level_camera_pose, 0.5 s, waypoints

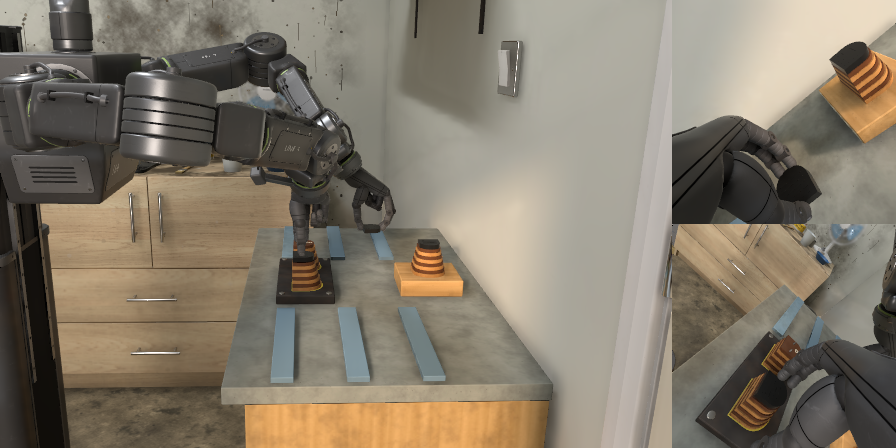R -53 317 1017, 0 100 0, -5 0 100, 59, tips 12 3 105, 20 75 106, 6 75 105, -8 34 52, -18 32 47. L 79 340 1214, 1 100 0, -99 1 -14, 30, tips 13 -15 105, 20 -58 106, 5 -58 106, -9 -36 47, -18 -35 43. Base. Camera 423, 0 27 96, 100 -2 0
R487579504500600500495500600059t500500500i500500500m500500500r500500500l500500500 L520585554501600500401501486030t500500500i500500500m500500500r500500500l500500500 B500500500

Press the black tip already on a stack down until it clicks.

R492575486500600500496500600061t500499500i500501500m500501500r500500502l499500502 L491580539500600500400500493016t501486498i499506499m500507498r501502501l501501500
